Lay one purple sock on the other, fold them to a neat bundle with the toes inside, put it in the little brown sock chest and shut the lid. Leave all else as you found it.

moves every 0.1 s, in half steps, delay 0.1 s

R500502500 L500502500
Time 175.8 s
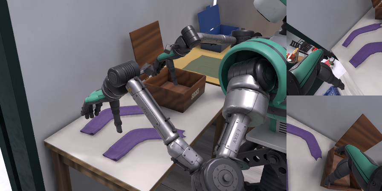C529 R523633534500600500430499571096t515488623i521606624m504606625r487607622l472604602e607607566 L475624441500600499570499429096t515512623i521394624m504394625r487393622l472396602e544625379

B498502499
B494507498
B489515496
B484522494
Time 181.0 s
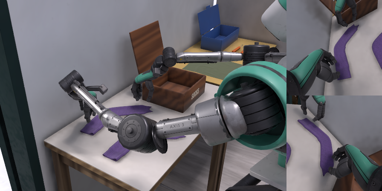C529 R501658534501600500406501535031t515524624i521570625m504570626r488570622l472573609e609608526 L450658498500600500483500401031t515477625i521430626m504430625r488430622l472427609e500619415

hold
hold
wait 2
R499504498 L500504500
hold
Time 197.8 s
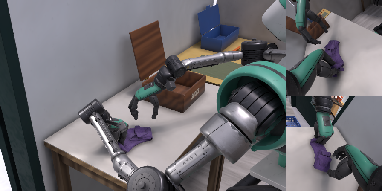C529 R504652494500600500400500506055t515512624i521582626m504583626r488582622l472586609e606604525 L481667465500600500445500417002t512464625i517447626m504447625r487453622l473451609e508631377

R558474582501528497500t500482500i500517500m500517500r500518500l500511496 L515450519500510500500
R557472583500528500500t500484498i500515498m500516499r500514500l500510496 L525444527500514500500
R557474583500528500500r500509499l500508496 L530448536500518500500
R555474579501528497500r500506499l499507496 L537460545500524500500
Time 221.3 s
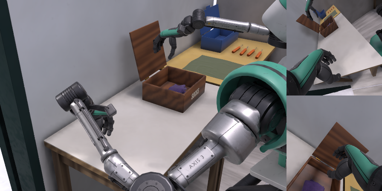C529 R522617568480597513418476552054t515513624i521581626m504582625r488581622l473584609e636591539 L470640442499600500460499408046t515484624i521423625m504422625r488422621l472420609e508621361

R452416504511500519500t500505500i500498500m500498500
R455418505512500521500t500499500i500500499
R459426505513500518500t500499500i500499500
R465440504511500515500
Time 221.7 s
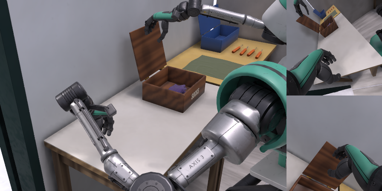C529 R511598569467592521422461550049t515515624i521579625m504580625r488580622l473582609e629586538 L470640442499600500460499408046t515484624i521423625m504422625r488422621l472420609e508621361

R474456503506500510500
R483472503504500507500
Ri500501500
R498498501
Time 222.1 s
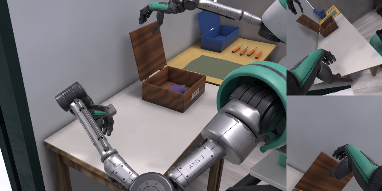C529 R506589570461589525425454547050t515514624i521579626m504580625r488580622l473582609e625582536 L470640442499600500460500408046t515484624i521423625m504422625r488422621l472420609e508621361

hold
hold
R490506506
R477510513
R462518522
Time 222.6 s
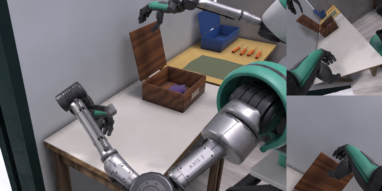C529 R505589571461588525425453548050t515514624i521580625m504580625r488580622l473582609e624582536 L470640442499600500460500408046t515484624i521423625m504422625r488422621l472420609e508621361

R452524530501502502500
R459534526
R476544514
R497552502
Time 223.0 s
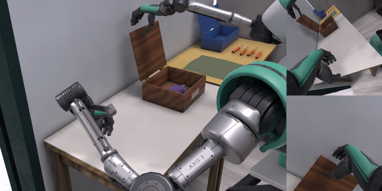C529 R497594576461588525426453548050t515514624i521580625m504580625r488580622l473582609e614583532 L470640442499600500460500408046t515484624i521423625m504422625r488422621l472420609e508621361

R514552492
R530536483
R537518476
R546502471
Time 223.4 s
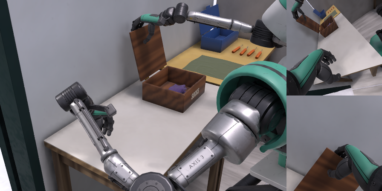C529 R499604575460588526426453548050t515514624i521580625m504580625r488580622l473583609e618588534 L470640442499600500460500408046t515484624i521423625m504422625r488422621l472420609e508621361

R552496466l500499500
R562496460
R569498456499498498500
R574504453500494500500
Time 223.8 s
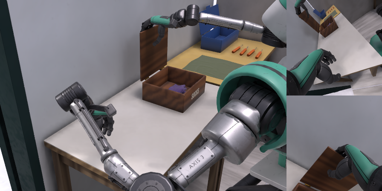C529 R510603568460588526426452548050t515514624i521580625m504580625r488580622l473582609e631589538 L470640442499600500460500408046t515484624i521423625m504422625r488422621l472420609e508621361

R575512450501490502500
R575528450501488502500
R572540452500486504500
R565554456501486506500
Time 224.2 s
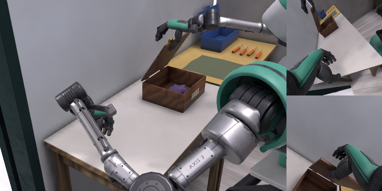C529 R526606557457587525424451543052t515513624i521580625m504580625r488580622l473582609e649592540 L470640442499600500460500408046t515484624i521423625m504422625r488422621l472420609e508621361

R560564459503486505500t500502500
R554572462503484505500
R548578468502484508500
R540580473502488508500t500502500
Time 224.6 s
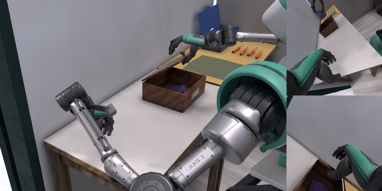C529 R538618548451584522423446533051t515514624i521580625m504580625r488580622l473582609e666597537 L470640442499600500460500408046t515484624i521423625m504422625r488422621l472420609e508621361

R533578477501490506500
R524568482500492504500e531542478
R518556487499494503500e525564472
R515550489501496502500e521570467
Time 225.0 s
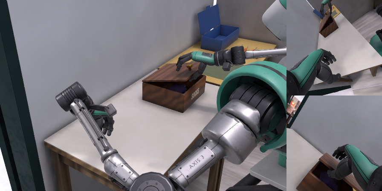C529 R546634543445581519423442527051t515514625i521580625m504580625r488580622l473582609e676605532 L470640442499600500460500408046t515484624i521423625m504422625r488422621l472420609e508621361

R514544492e514558469
R510534494e510542473
R507526496e505530481
R503518498e503518489
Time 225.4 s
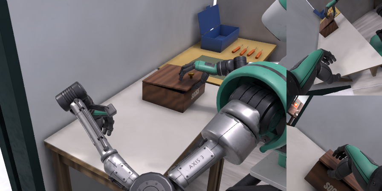C529 R548643541444581518423441525051t515514625i521580625m504580625r488580622l473582609e679618525 L470640442499600500460500408046t515484624i521423625m504422625r488422621l472420609e508621361

R502514499e501510495
R500510500e500506496
R500508500t500502499e501504497
Re499504498
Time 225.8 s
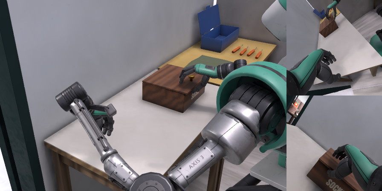C529 R549645541444581518423441525051t515514625i521580625m504580625r488580622l473582609e679621523 L470640442499600500460500408046t515484624i521423625m504422625r488422621l472420609e508621361

R499506498
R499508498
R500508500
R502508499t499502500
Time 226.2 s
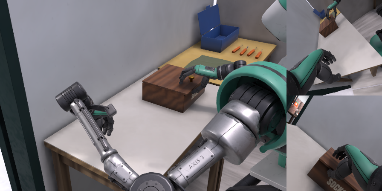C529 R549647541444581519423441525050t515515624i521580625m504580625r488580622l473582609e679623523 L470640442499600500460500408046t515484624i521423625m504422625r488422621l472420609e508621361

R502508499t499501501
R500506500t500499501e500506496
Re499510494
R499504498
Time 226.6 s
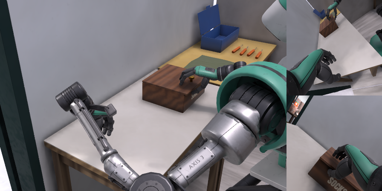C529 R549648541444581518423441525049t515515624i521580625m504580625r488580622l473582609e679624522 L470640442499600500460500408046t515484624i521423625m504422625r488422621l472420609e508621361

hold
hold
hold
R505502497
R510502494t500497500i500502500m500503500r500502500l500503500e510500494
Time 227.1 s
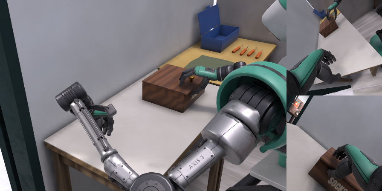C529 R549648540444581518423441525050t515515625i521580625m504580625r488580622l473582609e679625521 L470640442499600500460500408046t515484624i521423625m504422625r488422621l472420609e508621361

R516498491498500497500t500491500i500508500m500508500r500508500l500508500e514492497
R517490490496500493500t500486500i500513500m500513500r500513500l500510499e513478506
R514474492494500485500t500484500i500516500m500516500r500515500l500510497e504460523
R509458492492498477500t500488500r500511500l500509496
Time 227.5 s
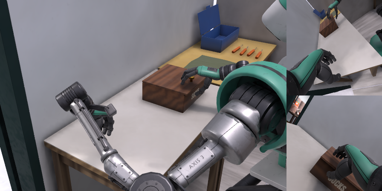C529 R552647539446582517422443526067t515506625i521588626m504588625r488588622l472590609e682623521 L470640442499600500460500408046t515484624i521423625m504422625r488422621l472420609e508621361

R503444494490498471500i500506500
R501442495490500467500
R501442495490500467500
R501444495489498469500
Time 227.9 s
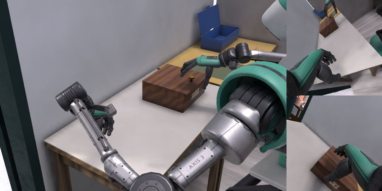C529 R554636538463592512412462529090t515494625i521600626m504599625r488599622l473597606e677614528 L470640442499600500460499408046t515484624i521423625m504422625r488422621l472420609e508621361

R500458496493498476500
R501474497496500484500
R502488499
R500496500499500498500
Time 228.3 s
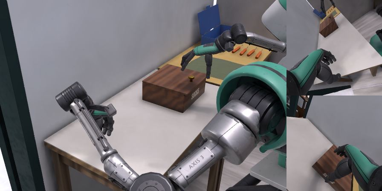C529 R555627536481598506407480530090t515494625i521600626m504599625r488599622l473597606e668611533 L470640442499600500460499408046t515484624i521423625m504422625r488422621l472420609e508621361

hold
hold
hold
hold
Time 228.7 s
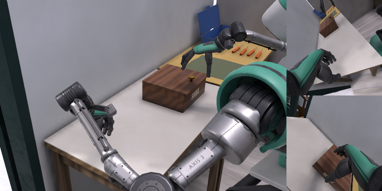C529 R555626536481598506407481530090t515494625i521600626m504599625r488599622l473597606e667611533 L470640442499600500460500408046t515484624i521423625m504422625r488422621l472420609e508621361

hold
hold
hold
hold
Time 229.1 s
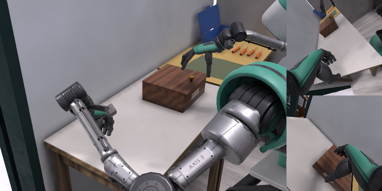C529 R555626536481598506407481530090t515494625i521600626m504599625r488599622l473598606e667611533 L470640442499600500460500408046t515484624i521423625m504422625r488422621l472420609e508621361

hold
hold
hold
hold
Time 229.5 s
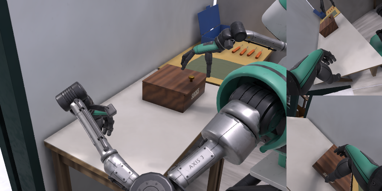C529 R555626536481598506407481530090t515494625i521600626m504599625r488599622l473598606e667611533 L470640442499600500460500408046t515484624i521423625m504422625r488422621l472420609e508621361

done
